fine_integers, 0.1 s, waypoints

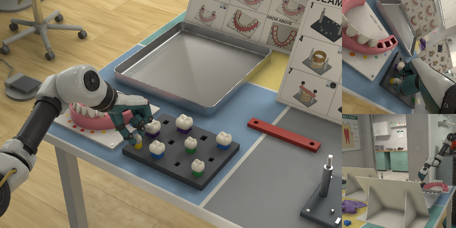R 459 -477 48, -7 -34 -94, 98 -21 0, 6, tips 15 31 125, 15 61 126, 6 44 74, -10 40 66, -21 39 59. Base. Camera -440 -964 884, 73 32 -60, 39 -92 -2
45909,-47685,4805,22524,18166,-4014,604,1492,3120,12465,1535,6095,12592,615,4352,7417,-957,4037,6567,-2126,3878,5916,0,0,0

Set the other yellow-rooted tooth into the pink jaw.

45914,-47691,4770,22520,18208,-3966,0,1599,4213,12125,1741,4953,12183,614,4353,7168,-957,4037,6267,-2026,3878,5616,21,61,3
